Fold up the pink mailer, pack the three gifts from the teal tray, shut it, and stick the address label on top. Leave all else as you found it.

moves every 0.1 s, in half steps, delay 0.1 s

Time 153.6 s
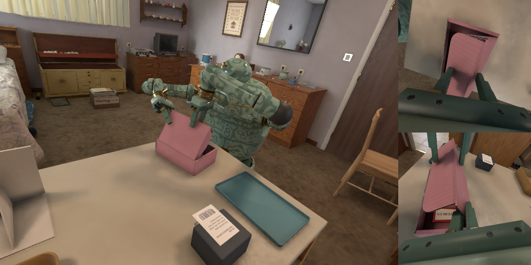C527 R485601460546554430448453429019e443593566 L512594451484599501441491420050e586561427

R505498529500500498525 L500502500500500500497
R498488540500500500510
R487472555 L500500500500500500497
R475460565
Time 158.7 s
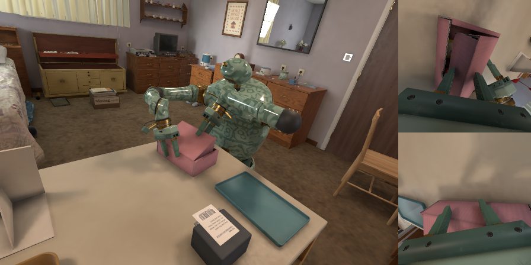C527 R490628436532591473430542558060e456588522 L519610457452581467446443438041e594566421

L502512502514500488500
L503514505521500481497
L503516507526500476508
L507516509528500474500
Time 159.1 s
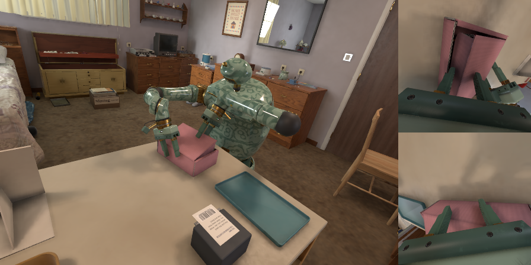C527 R490628436532591473430542558060e456588522 L520613457459587474442453434041e594569421

L508518511530500476500
L509518509530500476500
L507514507528500476500
L503512505526500478500
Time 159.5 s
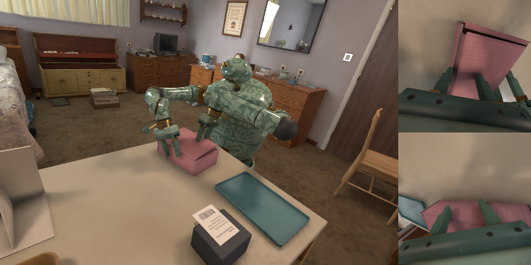C527 R491628437533591473430542557060e456589522 L521616459476597494436479426050e592573420

L501512504521500481500
L502510502514500486500
L502508500509500491500
hold
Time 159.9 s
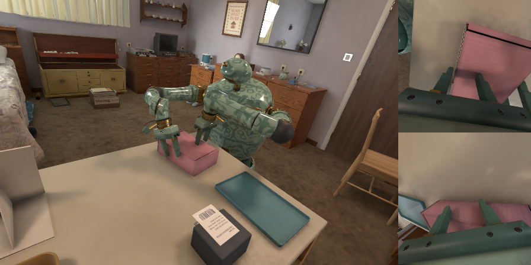C527 R491628437533591474430542557060e456588522 L522619460490599509434500425050e590576420

hold
hold
R497486495 L502484502
R489466490 L503460505
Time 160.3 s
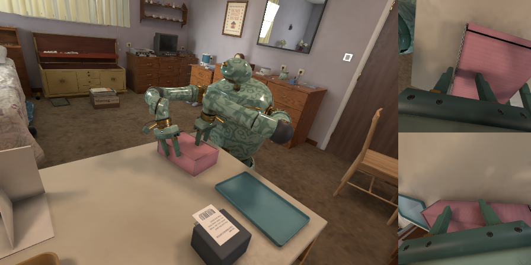C527 R491628437533591474430542557060e456588522 L522619460491599511434503425050e590577420

R485434495 L503432507
R481412505496496501500 L506416501498498500500
R480424513485478506500 L514414476484482499500
R481448517472458510500 L517422446470466499497
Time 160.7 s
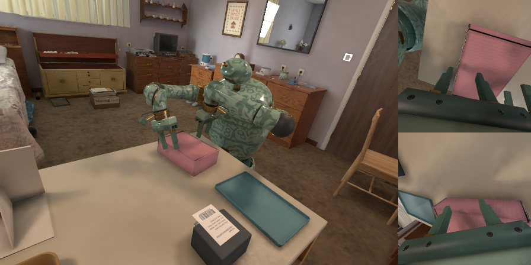C527 R488616436533590473429543556060e457581521 L522607460491599511435503424050e590569422

R483462519466448513500 L507450420464458500500
R481464519464446512493 L493480404462456500500
R478468521464446512500 L487498395460456500500
R475472526464448512484 L483504394460456500497
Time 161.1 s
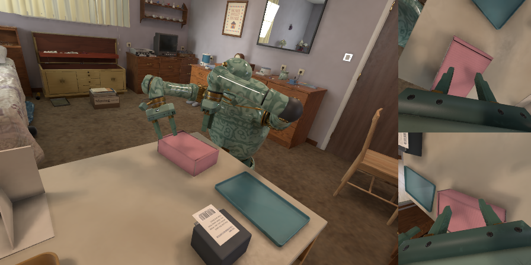C527 R483606440537586465412544518054e453579528 L524596444492598485459483411047e594555426

R473478530464448512500 L481504394460456500500
R473482532466446513484 L481506392460456500500
R473490532466446513500 L481506392460456500500e457504517
R473494532466446511486 L481506394460458500497
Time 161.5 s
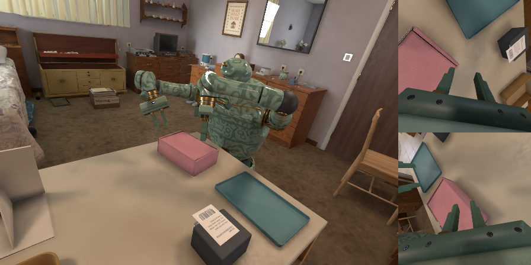C527 R478601446544580460411535471022e449581537 L520597422503590457488458410044e589551431

R470496534466448511500 L480506396460458500500
R472498534464446512494 L480508398458456499500
R479498527464446512500 L485506417458456499500
R485500518468450511500 L491502444462462498500
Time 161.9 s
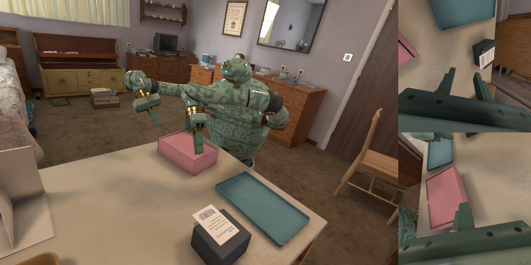C527 R472601453554574460429515431000e446585543 L515598399521575437515434426041e576555436

R492498509479468507500 L495500471474476500500
R499498504
hold
hold
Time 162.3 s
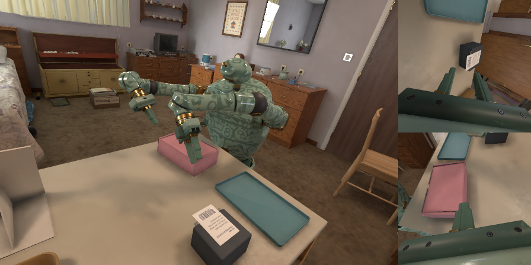C527 R469601455560570462447499415000e446586544 L514598391534563430528422443041e567559441

hold
hold
L504498501
L506498499 B500500498
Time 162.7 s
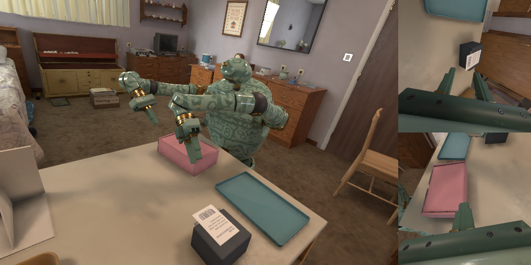C527 R469601455560571462447500415000e446586544 L514598391534563430527422444041e567559441

L511498496500498500500 B500500496
L515498494 B500501494
L519498493500496500500 B500501492
L526500490500496500500 B500501490
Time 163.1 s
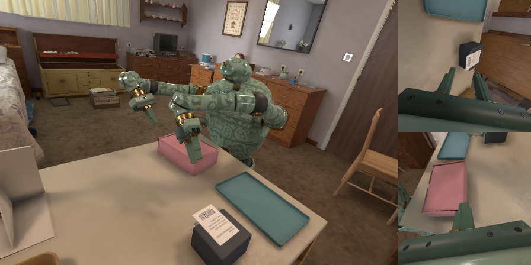C527 R468601456560571462446500416000e446586546 L514598391533563429527422444041e567559440

L528500488500494500500 B500501488
L532498487500494500500 B500501485
L537498486500494500500 B499501484
L541498484500492500500 B499502482
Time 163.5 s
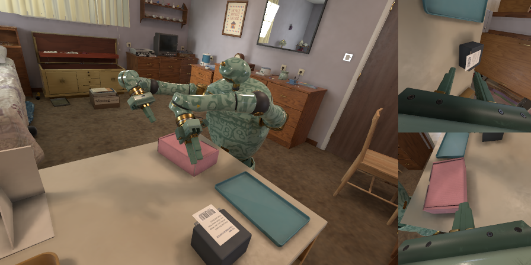C527 R465601460558571460443500418000e446586551 L514599391533563430527422444041e567557438

L545498483500492500500 B500502481
L546498481500492498500 B500502480
L548498479500490498500 B500501479
L552496480500490500500 B500502478
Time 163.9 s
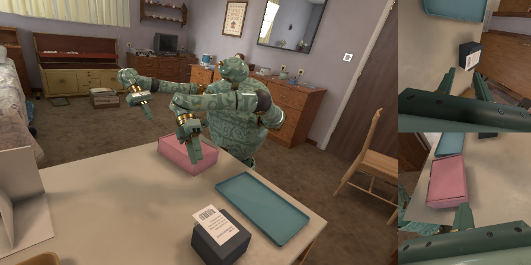C527 R460601467556571456439500421000e446586559 L514599391534562429527422444041e568555435

L552498480500490500500 B499502477
L554500478500490500500 B499502476
L554498480500490500500 B500502476
L554498478500490500500e541500474 B500502476
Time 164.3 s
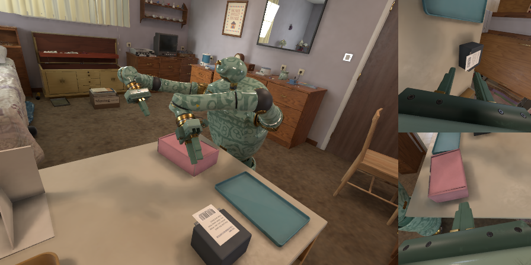C527 R455601477553571453433500425000e447586568 L514598391534562429527422444041e567553432

L554500476500490500500e538500476 B500502476
L554498476500490500500 B500502476
L552496478500490500500 B499502476
L552498480500490500500 B499502477
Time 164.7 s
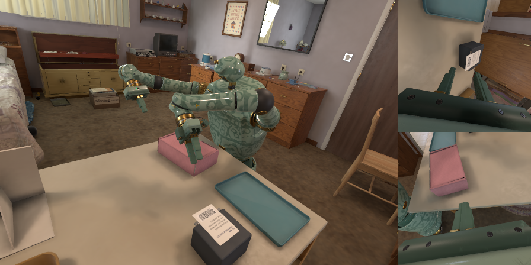C527 R450601486549571449428500430000e449586579 L514598391533562429527422444041e567552428

L552498480500490500500 B500502478
L548500479500492498500 B500502480
L544500481500492498500 B500502481
L543496485500492500500 B500501481
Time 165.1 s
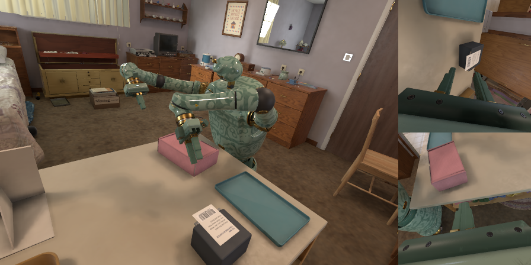C527 R446601496546571446424500435000e451586588 L514599391534562429527422444041e567551426

L539498484500492500500 B499501482
L532498487500494500500 B499501485
L532498487500494500500 B500501487
L528498488 B500501488
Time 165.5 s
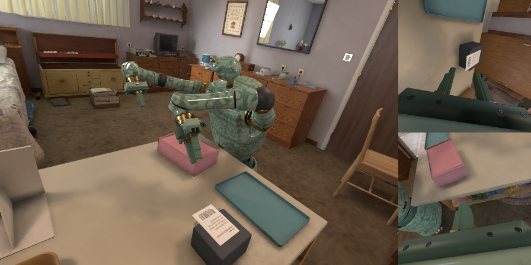C527 R444601503543571443420500439000e453586595 L514598391534562429527422444041e566550425

L522500491500496500500 B500501490
L517498495500496500500 B500501492
L513498494 B500501494
L509498497500498500500
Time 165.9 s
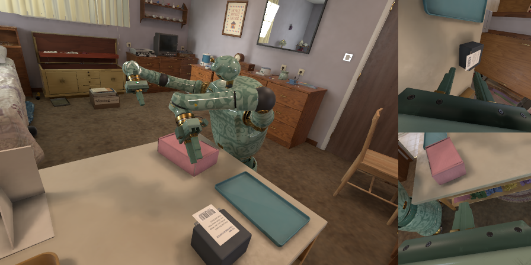C527 R442601508541571442419500442000e455586599 L514598391534562430527422444041e566550424

L506498499 B500500499
hold
hold
hold
L497510481496490497500
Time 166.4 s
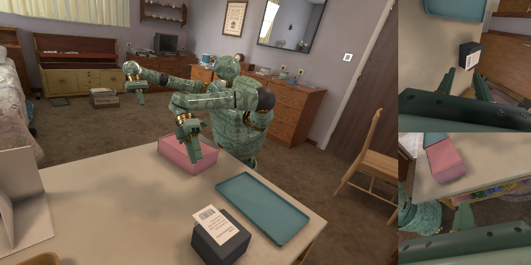C527 R442601508541571442418500442000e455586600 L514598391534562430527422444041e566550424

L490524460493480495500
L481540440491478494500
L482548426491478494500
L492552422491478494500
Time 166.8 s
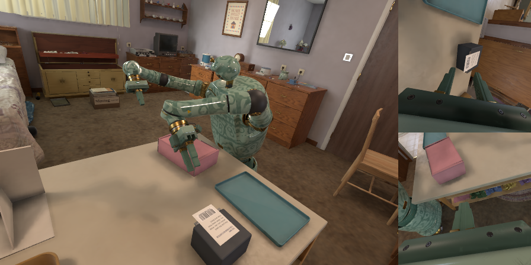C527 R442601508541571442418500442000e455586600 L512603383544559432531419450041e558555425

L504556424491478494500
L513546443492484497500
L518532462494490497500
L515514482
